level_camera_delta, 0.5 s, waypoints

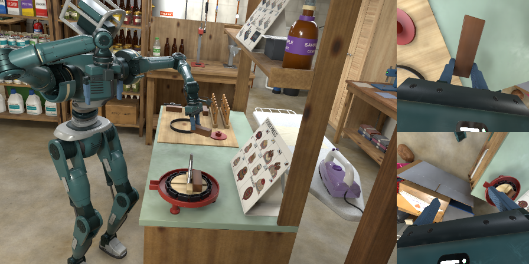R -303 389 1095, 0 100 0, 74 0 67, 110. L 48 668 1564, 18 98 -11, -49 -1 -87, 35. Base. Camera 798, 4 41 91, 100 -9 0

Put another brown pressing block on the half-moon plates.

R500500500500500500500 L435501310500548500491 B500500500
